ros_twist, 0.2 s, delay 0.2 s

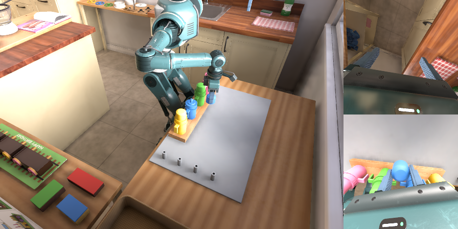R 337 -429 144, 0 0 -100, 17 -99 0, 43. L 431 416 340, 0 0 -100, 0 100 0, 110. Base. Camera 400 -1276 791, -22 70 -68, 95 30 0

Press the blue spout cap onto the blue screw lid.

right_twist: {linear: {x: -0.165, y: -0.053, z: 0.047}, angular: {x: 0.00, y: 0.00, z: 0.00}}
right_gripper: {position: 0.036}
left_twist: {linear: {x: 0.000, y: 0.000, z: 0.000}, angular: {x: 0.00, y: 0.00, z: 0.00}}
left_gripper: {position: 0.110}
cmd_vel: {linear: {x: 0.000, y: 0.000}, angular: {z: 0.00}}
